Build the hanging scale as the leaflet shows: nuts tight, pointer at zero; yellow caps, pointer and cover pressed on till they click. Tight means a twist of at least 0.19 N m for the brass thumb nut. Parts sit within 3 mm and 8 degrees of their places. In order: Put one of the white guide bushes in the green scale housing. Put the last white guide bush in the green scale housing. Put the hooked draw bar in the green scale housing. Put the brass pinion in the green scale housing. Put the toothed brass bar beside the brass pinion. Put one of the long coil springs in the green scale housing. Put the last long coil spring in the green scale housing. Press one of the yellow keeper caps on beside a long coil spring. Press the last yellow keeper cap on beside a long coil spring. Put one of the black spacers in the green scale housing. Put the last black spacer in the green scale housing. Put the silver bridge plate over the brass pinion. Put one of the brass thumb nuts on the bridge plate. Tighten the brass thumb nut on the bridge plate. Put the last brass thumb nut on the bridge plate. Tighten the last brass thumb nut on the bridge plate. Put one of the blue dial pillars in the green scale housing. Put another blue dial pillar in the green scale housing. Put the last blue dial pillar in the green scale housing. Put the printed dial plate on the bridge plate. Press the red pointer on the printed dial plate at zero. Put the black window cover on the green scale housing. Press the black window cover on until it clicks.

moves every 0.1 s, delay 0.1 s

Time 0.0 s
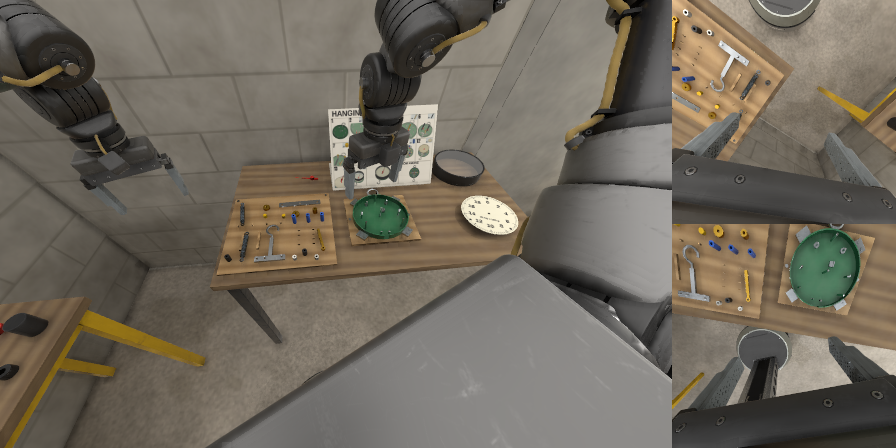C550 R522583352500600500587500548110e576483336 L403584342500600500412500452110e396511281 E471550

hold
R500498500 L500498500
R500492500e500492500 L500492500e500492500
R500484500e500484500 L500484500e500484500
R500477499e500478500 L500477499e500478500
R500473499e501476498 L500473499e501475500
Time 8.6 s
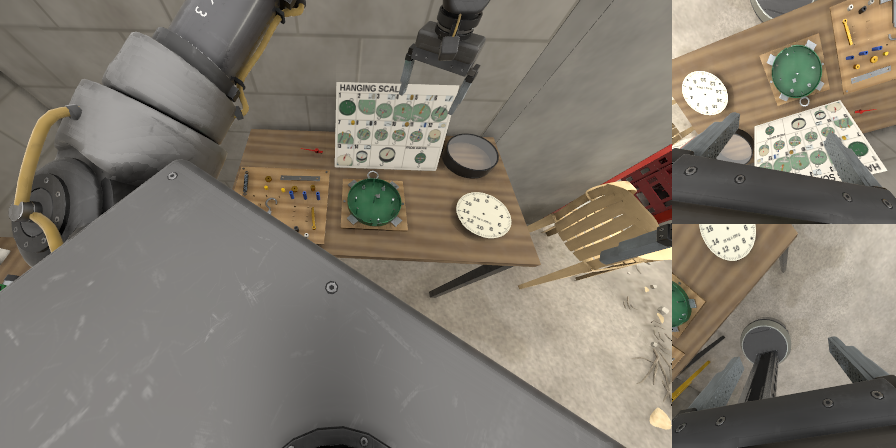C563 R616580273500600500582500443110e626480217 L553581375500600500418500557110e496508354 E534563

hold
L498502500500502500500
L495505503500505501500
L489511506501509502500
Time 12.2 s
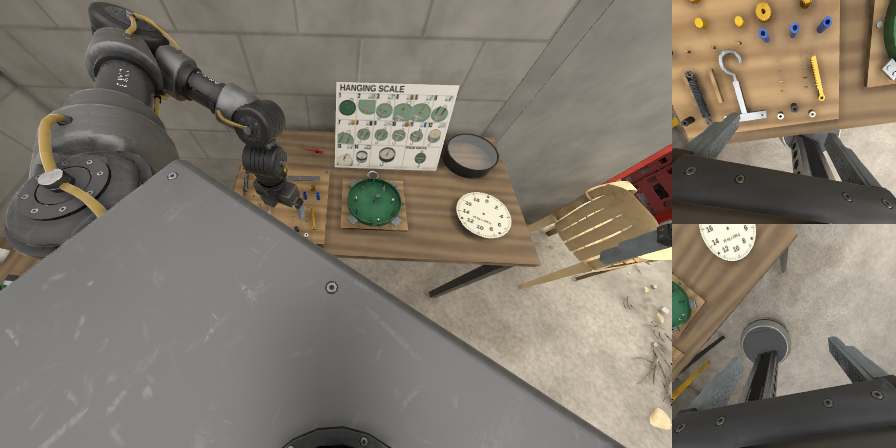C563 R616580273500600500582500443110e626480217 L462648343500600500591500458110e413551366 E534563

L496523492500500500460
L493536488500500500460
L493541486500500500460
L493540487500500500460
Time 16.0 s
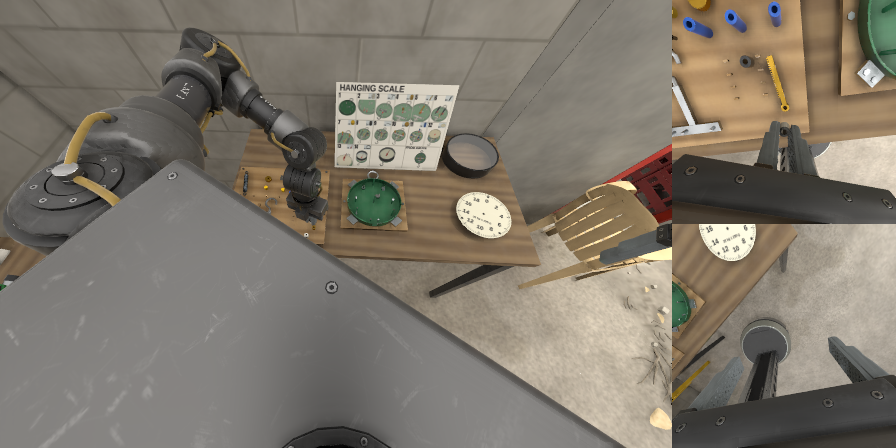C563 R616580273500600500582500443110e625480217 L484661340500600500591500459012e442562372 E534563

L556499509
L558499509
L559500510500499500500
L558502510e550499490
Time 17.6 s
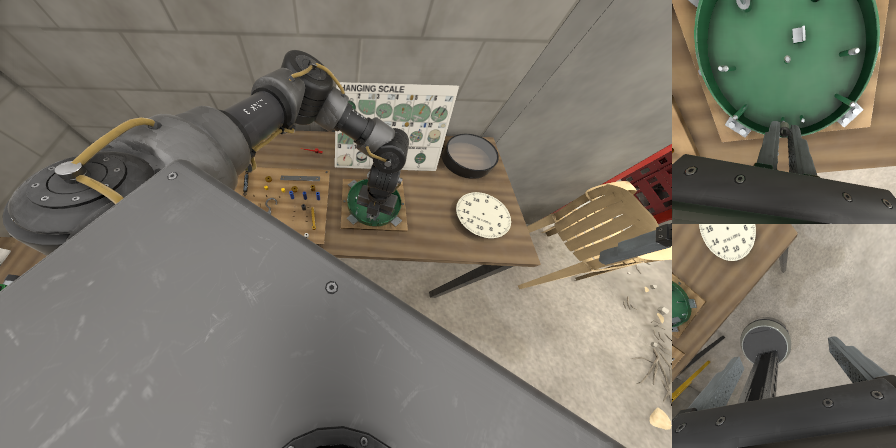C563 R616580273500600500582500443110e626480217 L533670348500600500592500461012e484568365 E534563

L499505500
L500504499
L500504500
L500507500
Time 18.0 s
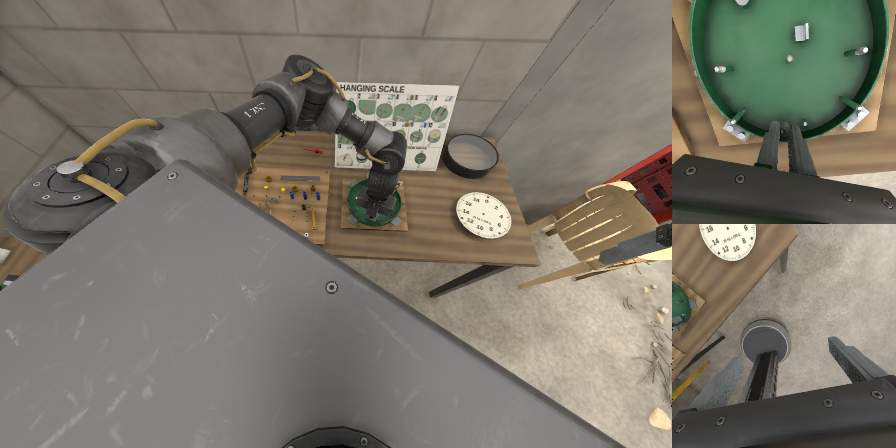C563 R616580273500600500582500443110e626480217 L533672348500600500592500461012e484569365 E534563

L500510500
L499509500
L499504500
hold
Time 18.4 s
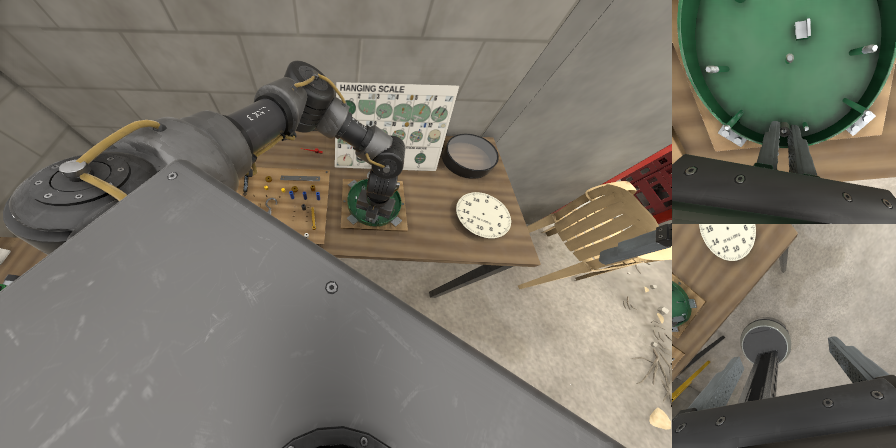C563 R616580273500600500582500443110e626480217 L533675348500600500592500461012e485571364 E534563

hold
L500500500500500500510
L500500500500500500505
hold
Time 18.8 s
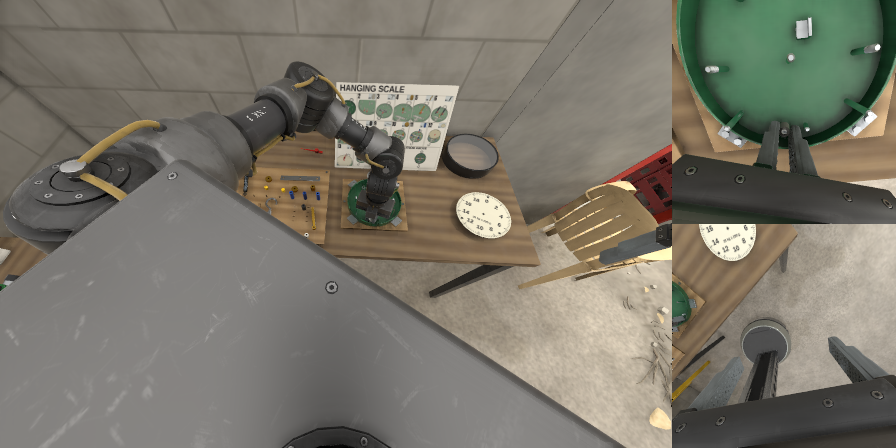C563 R616580273500600500582500443110e626480217 L533676348500600500592500461021e485572364 E534563

hold
L500499500
L500493500
L498484499
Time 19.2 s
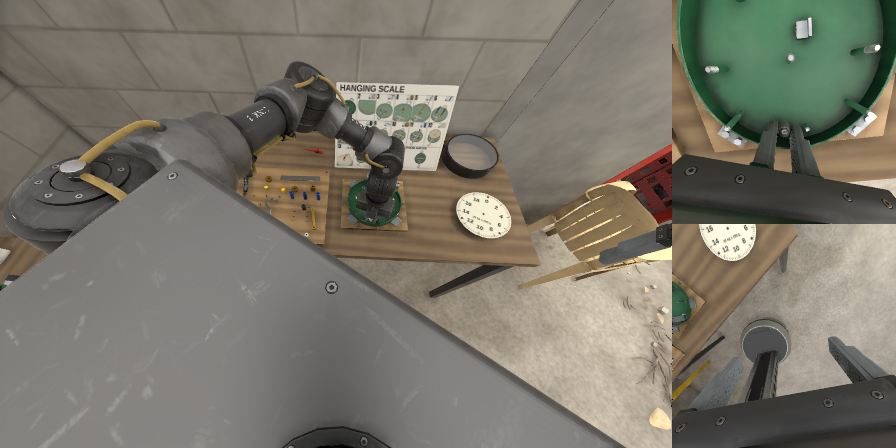C563 R616580273500600500582500443110e626480217 L533675348500600500592500461017e485572364 E534563

L487473496
L474466493500499500506
L459474490e467481515
L448488487e461489513
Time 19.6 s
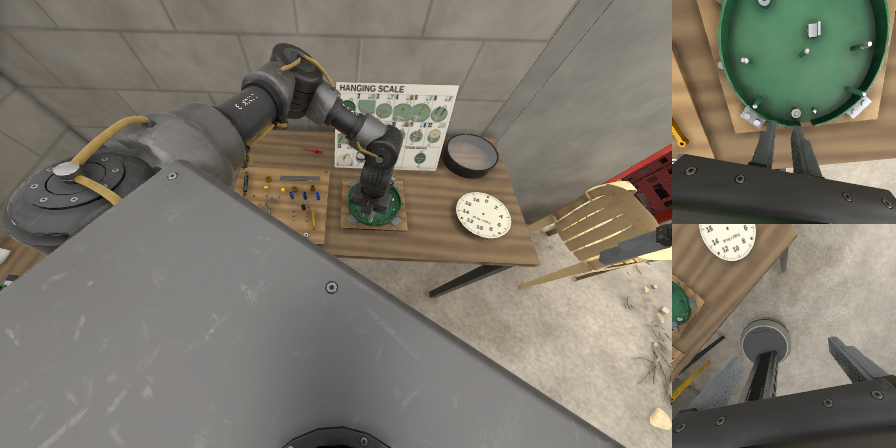C563 R616580273500600500582500443110e626480217 L526664347500600500592500461024e479566368 E534563

L441498484
L442500485
L441501484
L442500484
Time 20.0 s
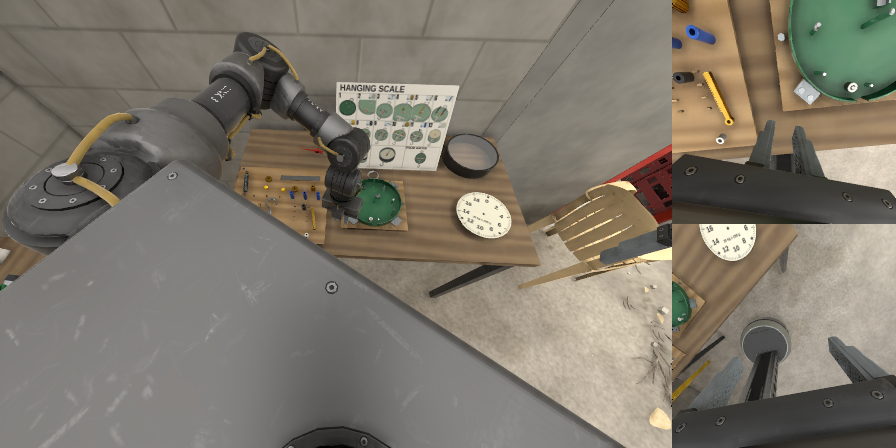C563 R616580273500600500582500443110e626480217 L503663341500600500592500462023e463563372 E534563

L442503484
L445507485
L457517489
L473525493e476516493
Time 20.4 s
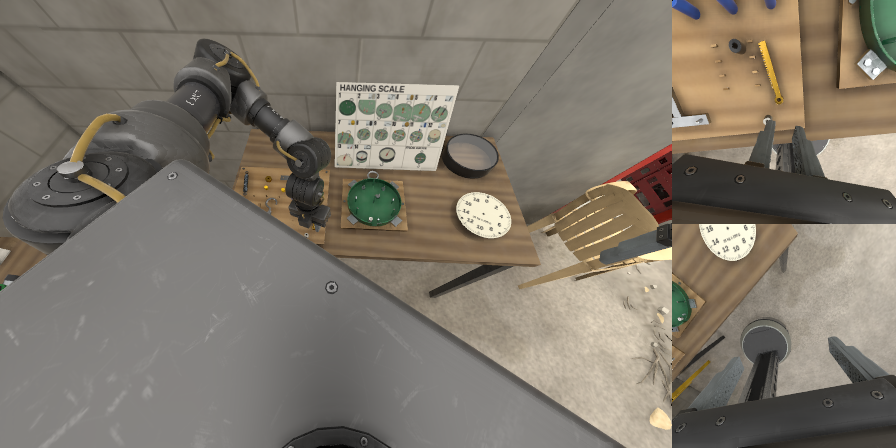C563 R616580273500600500582500443110e626480217 L481665335500600500592500462023e443566372 E534563

L487523497
L496514499
L501505500
hold
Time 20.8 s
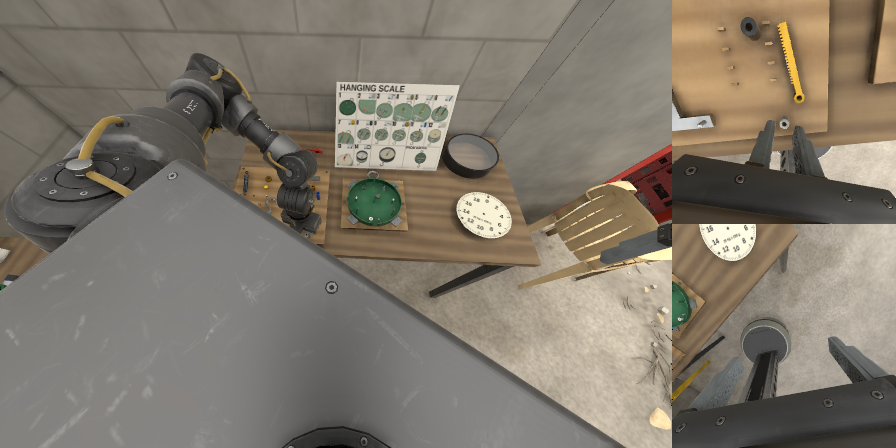C563 R616580273500600500582500443110e626480217 L476672333500600500592500462023e436571370 E534563

hold
hold
hold
L500508501
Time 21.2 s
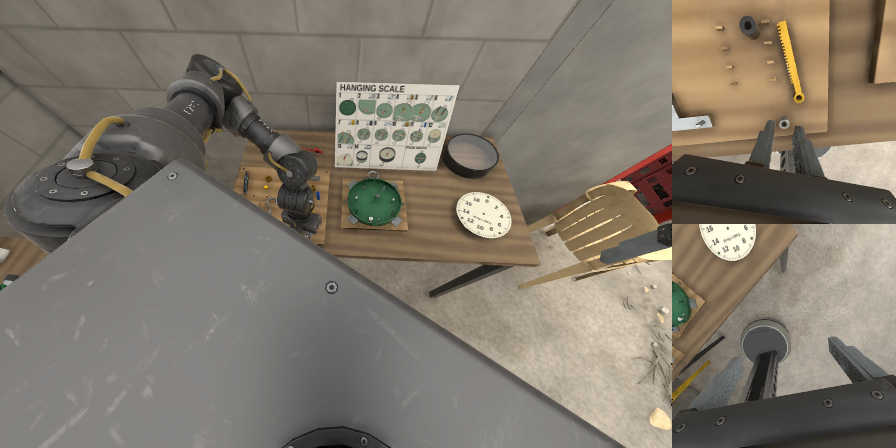C563 R616580273500600500582500443110e626480217 L476672334500600500592500462023e436571370 E534563

L500516501500500500476
L499514500
L500505500
hold
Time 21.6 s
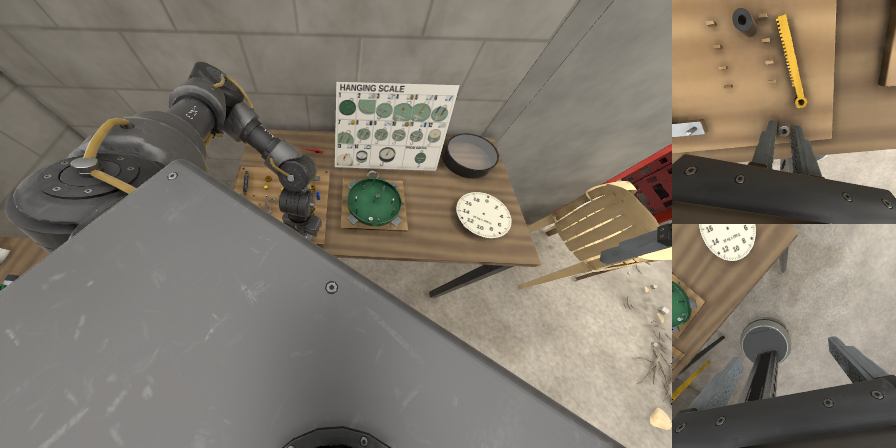C563 R616580273500600500582500443110e626480217 L476677334500600500592500462013e436574369 E534563

hold
hold
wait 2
L500494500
L501487500
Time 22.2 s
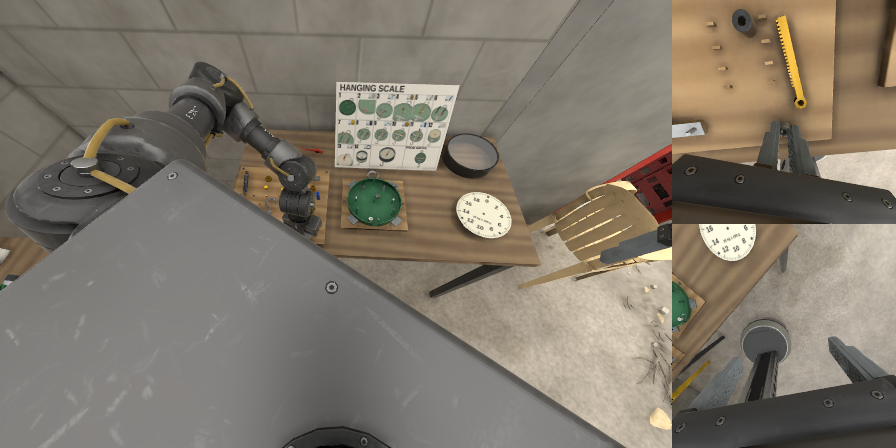C563 R616580273500600500582500443110e626480217 L476677334500600500592500462012e435574369 E534563

L507479502500499500500
L517476503500498500500
L533481507500495500500
L546489510500493501500
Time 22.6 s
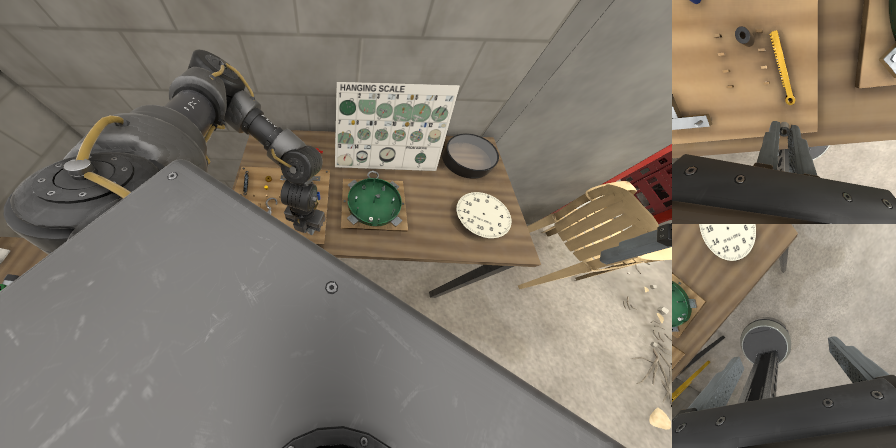C563 R616579273500600500582500443110e626480217 L480668335501600500593499463012e438570370 E534563

L553495512500492501500
L554497513500492500500e549496499
L554499512500492500500e546495498
L553499512500492500500
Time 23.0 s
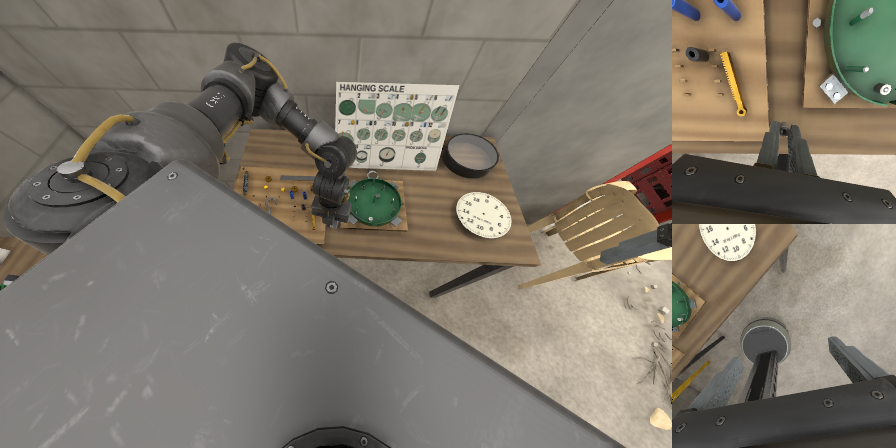C563 R616580273500600500582500443110e625480217 L501667339500600500597500474012e456567371 E534563

L553499511501492499500
L554498512501492499500
L553499512500492500500
L552500512500492500500
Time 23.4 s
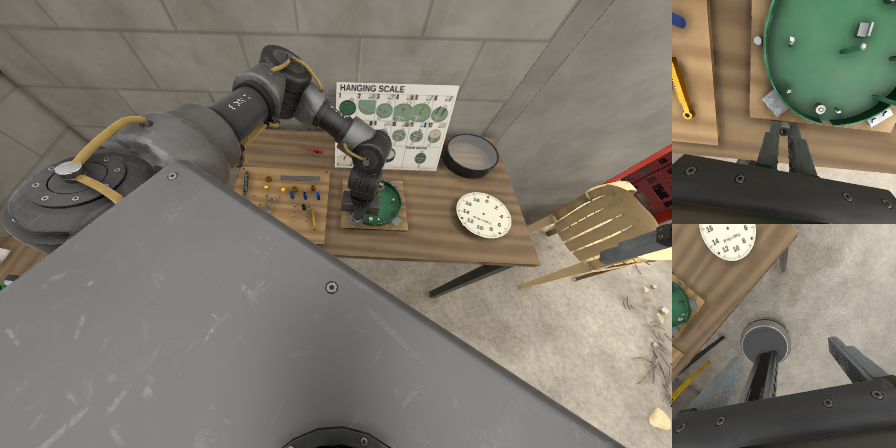C563 R616580273500600500582500443110e626480217 L523666344500600500599500485012e474567369 E534563

L544504510500493499500
L533508507501495499500
L517509504
L506507502
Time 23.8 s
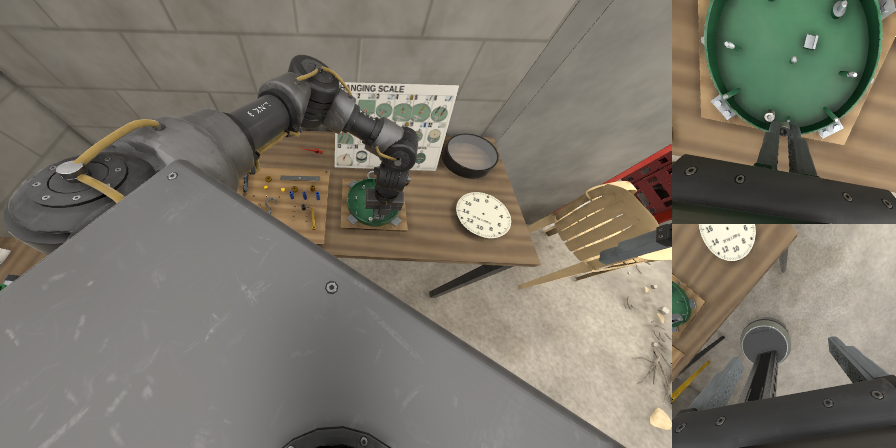C563 R616580273500600500582500443110e626480217 L539668348500600500600500494012e487568364 E534563

L500504501
hold
hold
hold
L500502500
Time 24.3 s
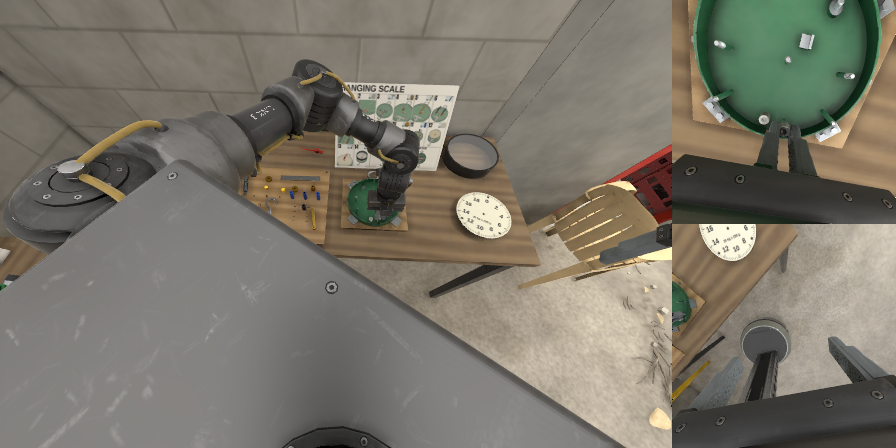C563 R616580273500600500582500443110e626480217 L540670348500600500600500494012e489570362 E534563

L499504500
L499505499
L499504500
L500504500
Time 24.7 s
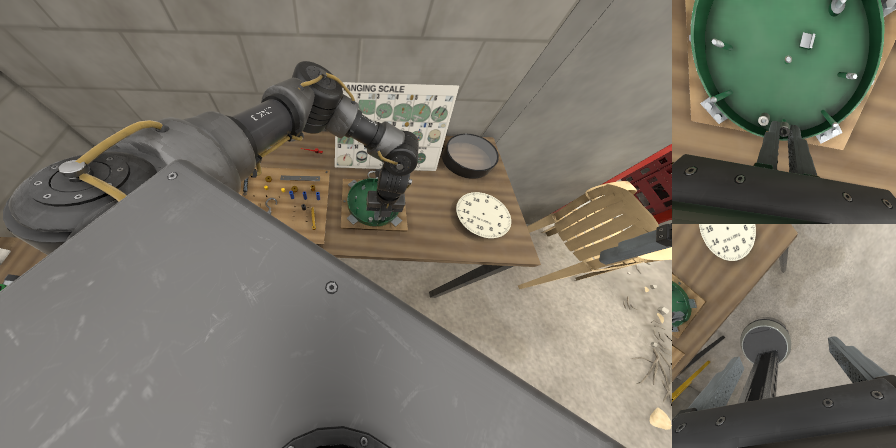C563 R616580273500600500582500443110e626480217 L540671348500600500600500494012e489571362 E534563

L500505500
L500508499
L500511500
L500508500500499500500
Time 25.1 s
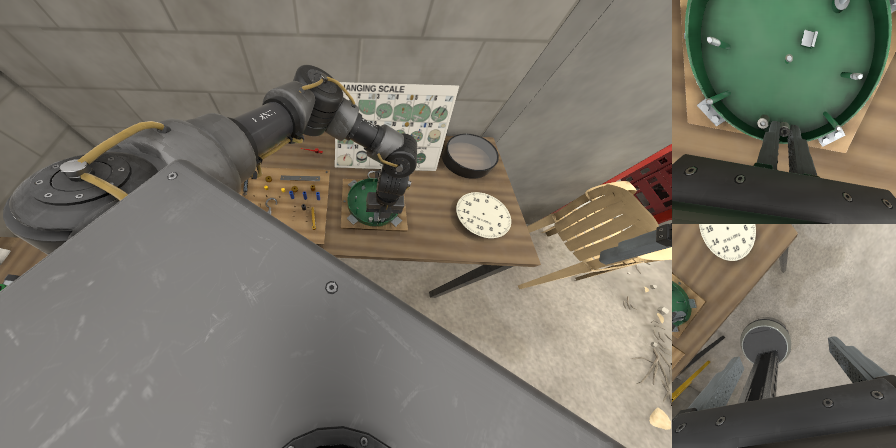C563 R616580273500600500582500443110e626480217 L539673348500600500600500494012e490572362 E534563

hold
hold
L500500500500500500510
L500500500500500500505
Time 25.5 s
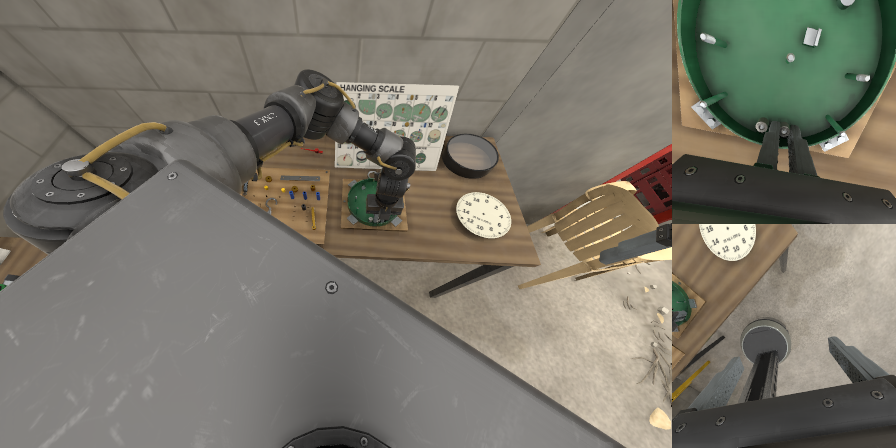C563 R616580273500600500582500443110e626480217 L540675348500600500600500495012e490573361 E534563

hold
hold
L500499500
L500494500
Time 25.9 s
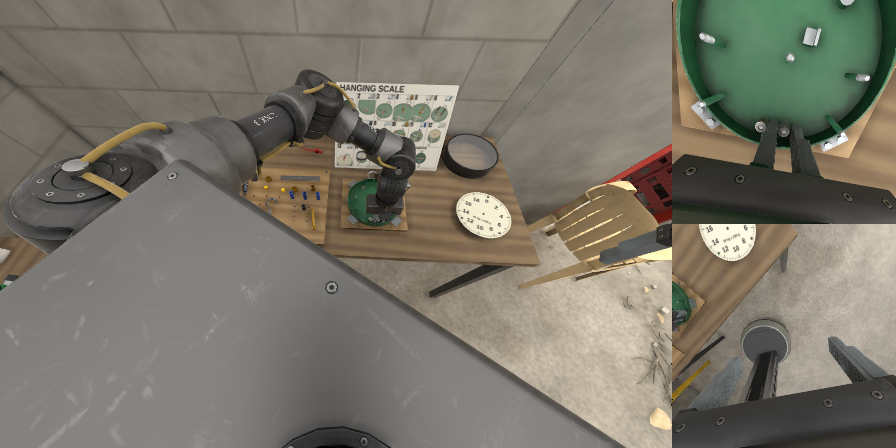C563 R616580273500600500582500443110e626480217 L539675348500600500600500495017e490573361 E534563

L500486500
L500475500e500482506
L499469500500499500500e498476508
L492473501500493500500
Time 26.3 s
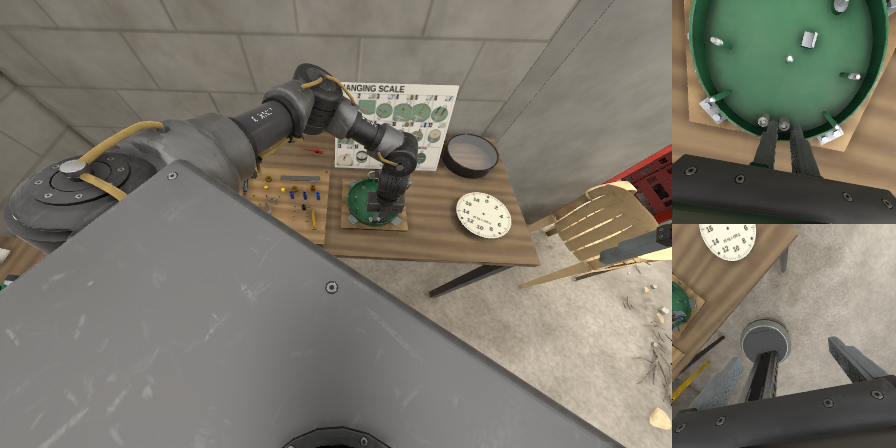C563 R616580273500600500582500443110e626480217 L540670348500600500600500494017e489570362 E534563

L483482502499486500540
L478490503499482500540
L477496503500481500540
L477500503500480501540
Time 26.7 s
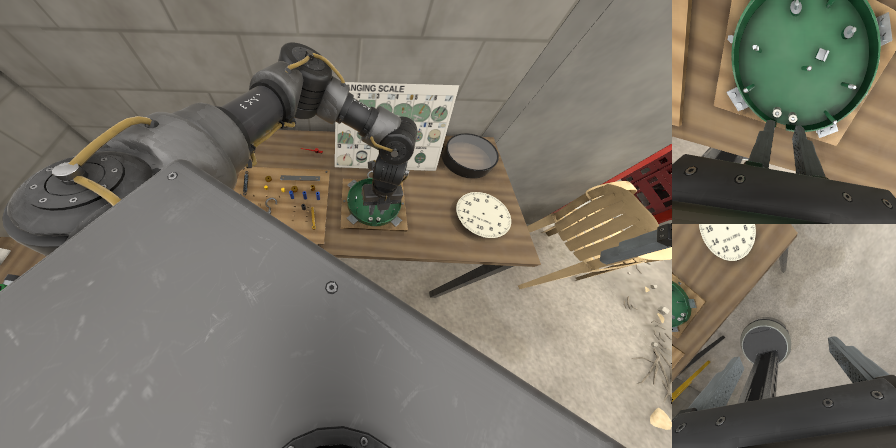C563 R616580273500600500582500443110e626480217 L534661349501600500599499510032e483564367 E534563

L478500503500480500540
L477500503500480500540
L477500503500481500531
L477500503499481500500
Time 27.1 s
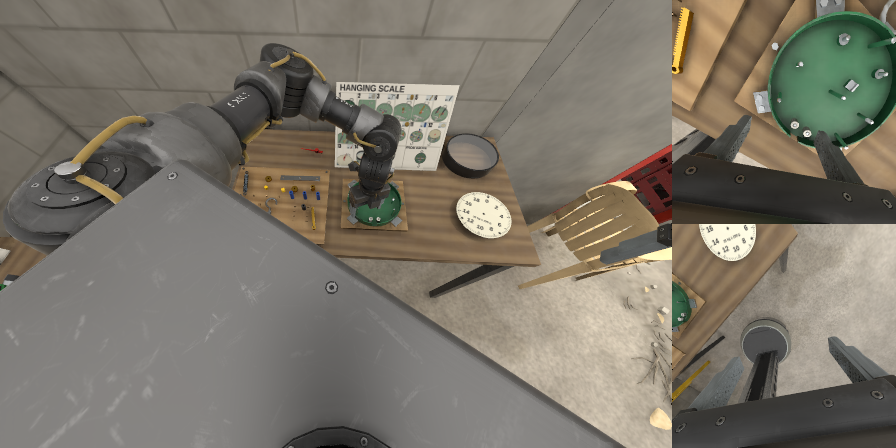C563 R616580273500600500582500443110e626480217 L525661350500600500593500538089e474566369 E534563

L477500503499480500500
L477500503500480500500
L477500503500480500500
L477500502500481500500
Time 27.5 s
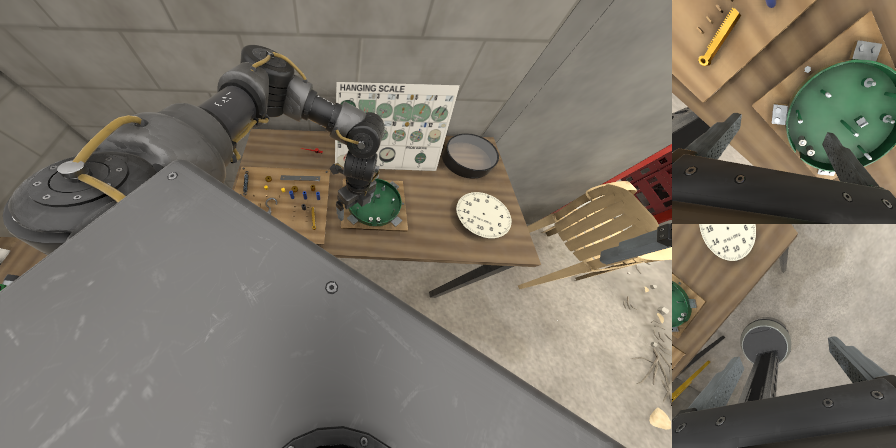C563 R616580273500600500582500443110e626480217 L516661351500600500579500562106e465567371 E534563

L478500502500481501500
L477500502500481501500
L477500501500480500500e478499501
L478500501500480500500e478498501
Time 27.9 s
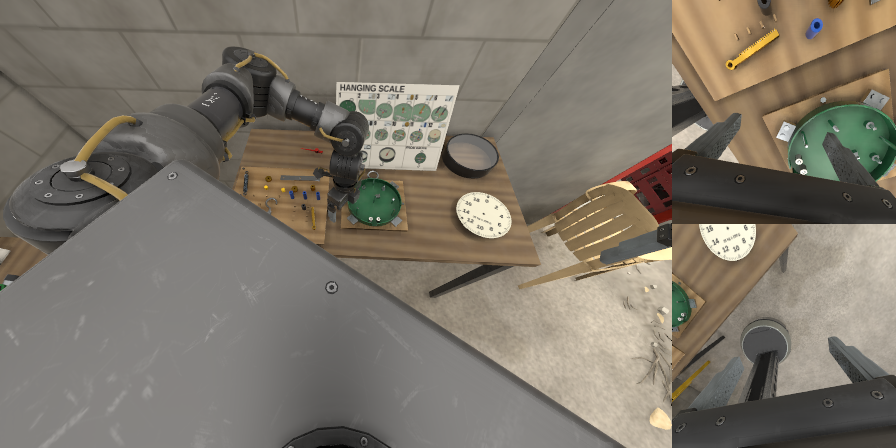C563 R616580273500600500582500443110e626480217 L507661352500600500559500581106e455568371 E534563

L478500500500481500500e478499500
L478500500500481500500e478501499
L477500499500480500500e477500499
L477500499500480500500
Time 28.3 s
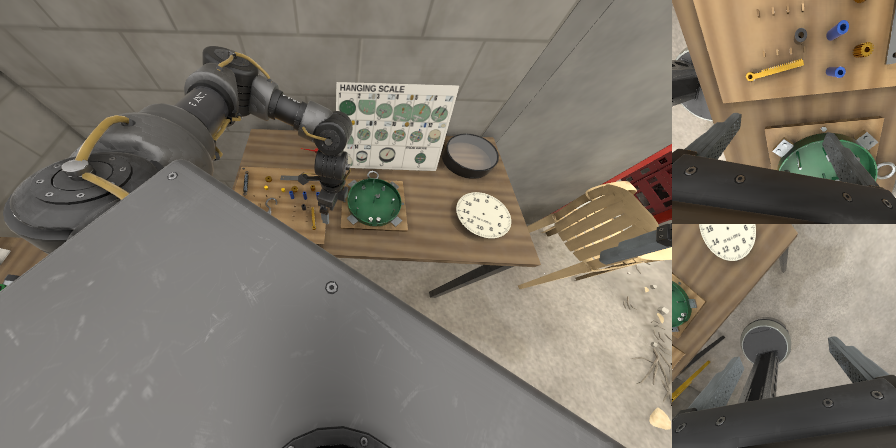C563 R616580273500600500582500443110e626480217 L498661352500600500534500594106e446568372 E534563

L478500498500481500500
L478500498500481500500
L478500498500481500500
L478500497500480500500
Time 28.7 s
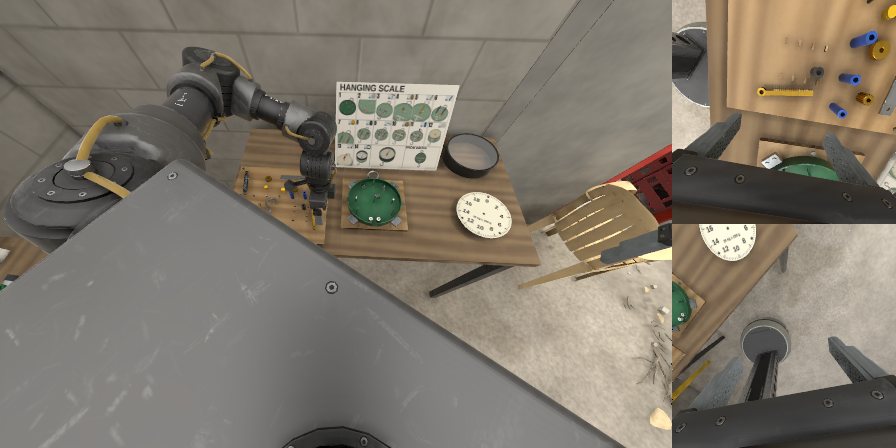C563 R616579273500600500582500443110e626480217 L489661352500600500507500600106e437568371 E534563

L478500496499480500500
L478500496499481500500
L478500496500481500500
L478500495500480500500
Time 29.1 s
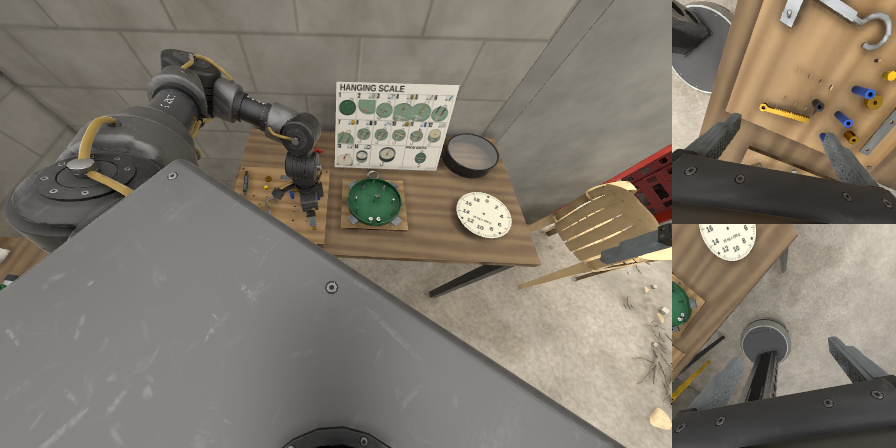C563 R616579273500600500582500443110e626480217 L480661351500600500479500598106e427568369 E534563

L478500494500480500500
L479500494500481500500
L479500494500481500500
L478500494500480500500e480494493
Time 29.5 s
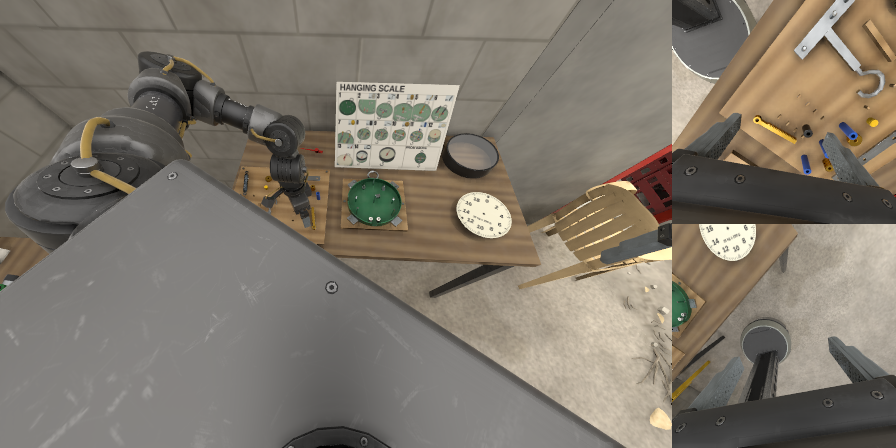C563 R616579273500600500582500443110e626480217 L471661348500600500453500588106e418567366 E534563

L478500493500480500500
L478499492500480500500
L478500492500481500500
L478500492500481500500
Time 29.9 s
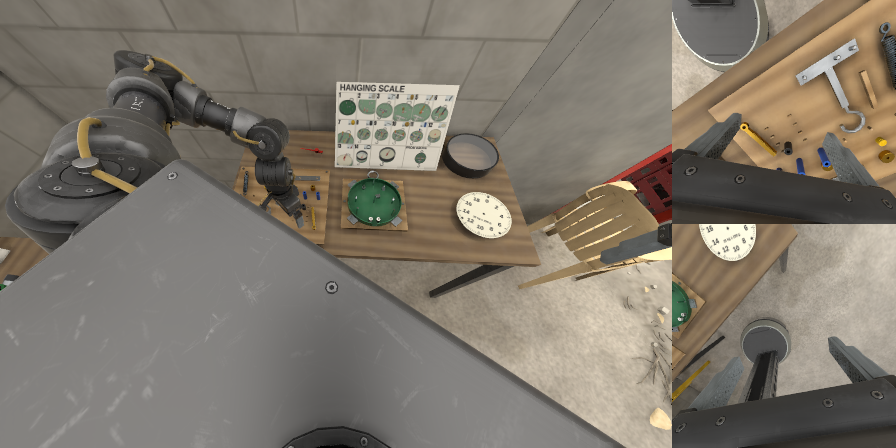C563 R616580273500600500582500443110e626480217 L462661346500600500431500572106e410565363 E534563

L479500492500480500500
L478500492500480500500
L479500492500480500500
L479500492500481500500
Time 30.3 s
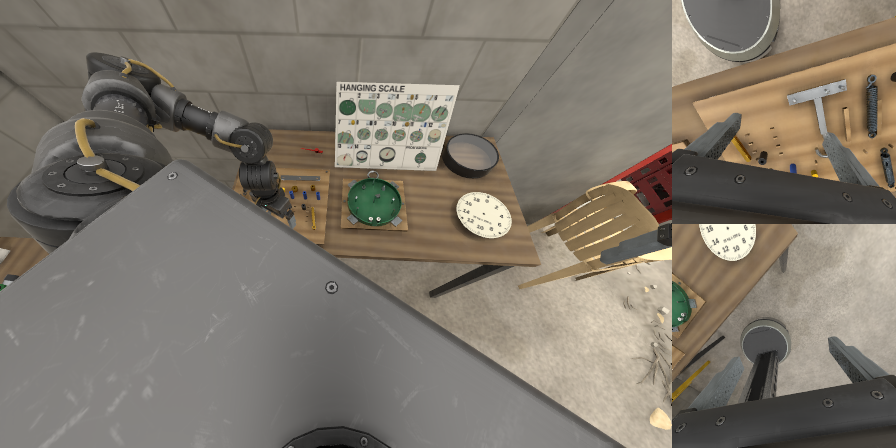C563 R616579273500600500582500443110e626480217 L453661343500600500413500550106e401564358 E534563

L479501492500482500500
L486501496500488500500
hold
hold
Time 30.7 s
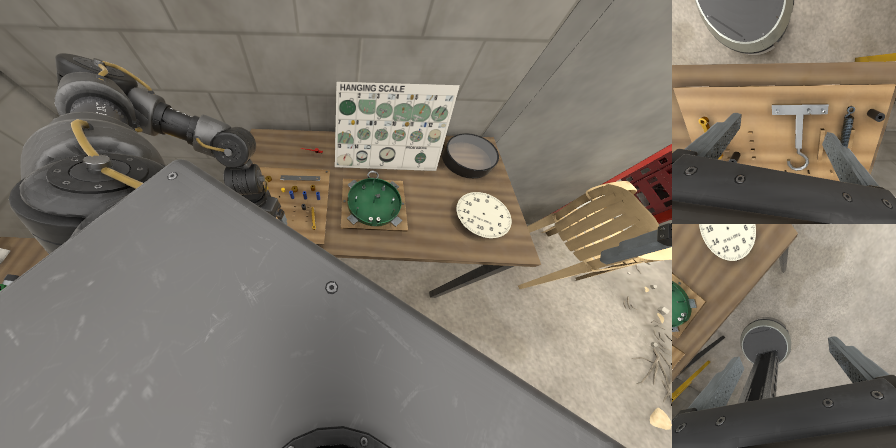C563 R616579273500600500582500443110e626480217 L446662340500600500404500528106e393562353 E534563

hold
hold
L492503496500492500500
L483508493500485500500
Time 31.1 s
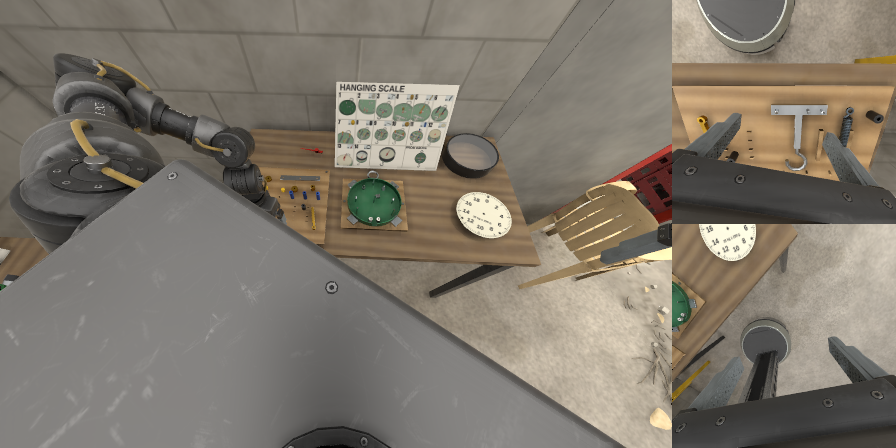C563 R616580273500600500582500443110e626480217 L445662340500600500404500528106e393562353 E534563

L481518493500484500500
L486523495500488500500
L492520497500493500500
L497512499
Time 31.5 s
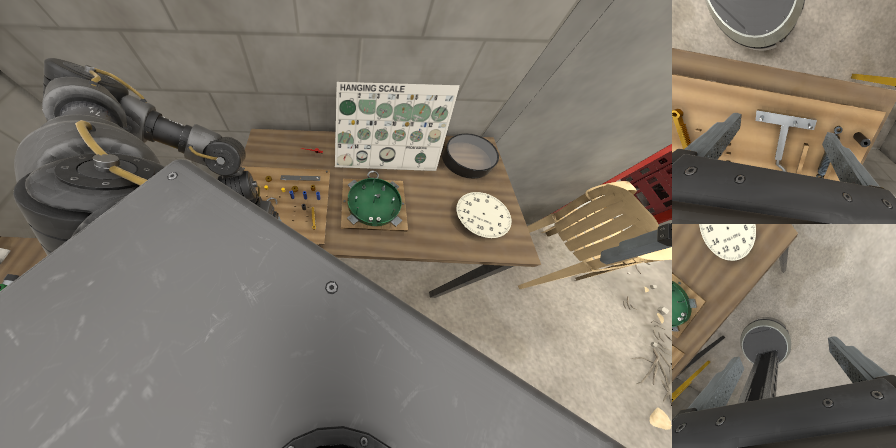C563 R616579273500600500582500443110e626480217 L440668338500600500400500509106e390563350 E534563

L500505500
hold
hold
hold
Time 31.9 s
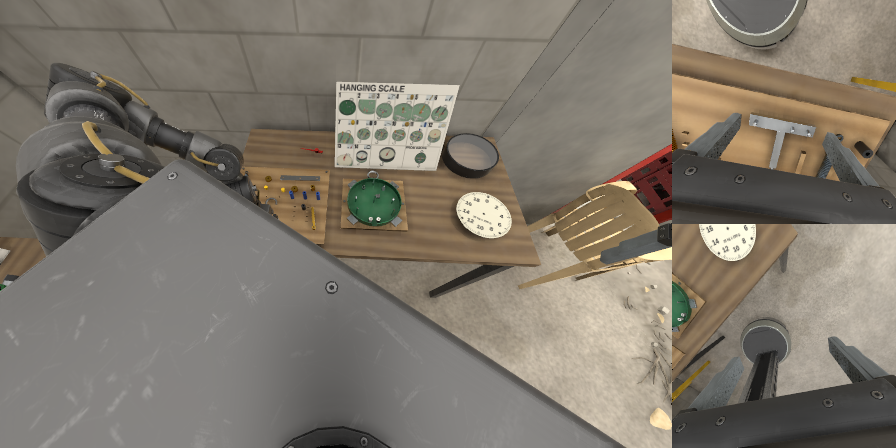C563 R616580273500600500582500443110e626480217 L439671338500600500400500506106e389564349 E534563

hold
L500508501
L501515501
L501518501500499500500
